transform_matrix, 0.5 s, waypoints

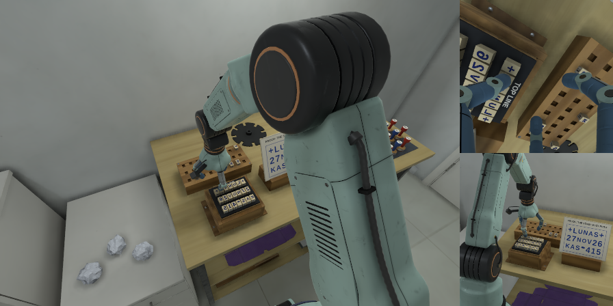R 475 38 112, 7 0 -100, 100 1 7, 74, tips 0 -44 146, 39 22 147, -39 22 146. Base. Camera 43 178 706, 63 -28 -73, -41 -91 0
matrix: -0.007 0.997 0.071 0.475 1.000 0.007 0.004 0.038 0.003 0.071 -0.997 0.112; gripper: 0.074; thumb: 0.000 -0.044 0.146; index: 0.039 0.022 0.147; middle: -0.039 0.022 0.146
base: 0.000 0.000 0.000

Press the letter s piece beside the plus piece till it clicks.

matrix: -0.007 0.996 0.087 0.475 1.000 0.006 0.003 0.024 0.003 0.087 -0.996 0.120; gripper: 0.075; thumb: 0.000 -0.045 0.147; middle: -0.039 0.023 0.146
